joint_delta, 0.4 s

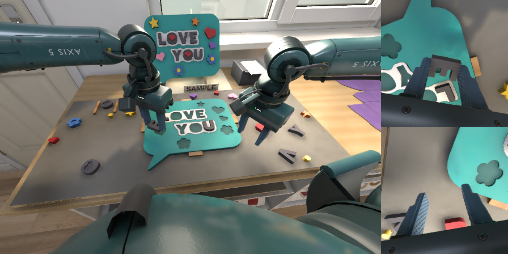R joints 127 69 -124 136 -80 82 127, 316 -258 62, 0 0 -100, 91 42 0, 48. L joints 107 12 -103 93 -73 81 36, 424 -8 71, -1 1 -100, 67 75 0, 39. Torso joints 264. Base. Head -16 48. Camera 105 -22 390, 64 -19 -74, -28 -96 0

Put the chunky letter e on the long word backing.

R508773557571455672240500 L447293540222478545055494 B500500500
